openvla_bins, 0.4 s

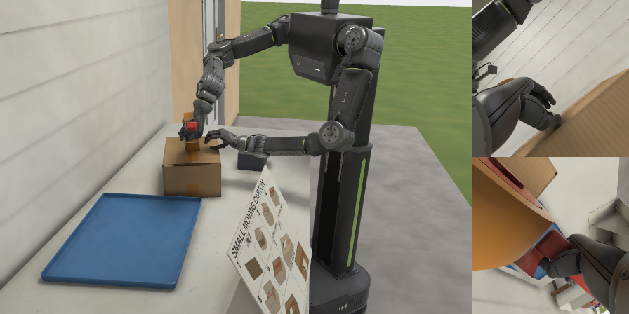R -187 -62 1367, -88 46 -12, 47 88 0, 0, tips 29 46 90, 16 25 65, 5 25 65, -7 22 63, -18 26 64. L -97 -52 1601, -84 40 36, 50 83 25, 19, tips 13 -23 104, 17 -55 105, 3 -55 105, -11 -56 102, -23 -58 92. Base. Camera 746, 1 -92 -40

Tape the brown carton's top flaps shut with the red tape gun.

128 125 130 123 128 127 0 128 128 128 128 128 128 128 128 128 129 128 128 128 128 128 128 128 128 128 128 128 128 128 128 128 128 128 128 128 128 128 128 128 128 128 128 128 128 128 128
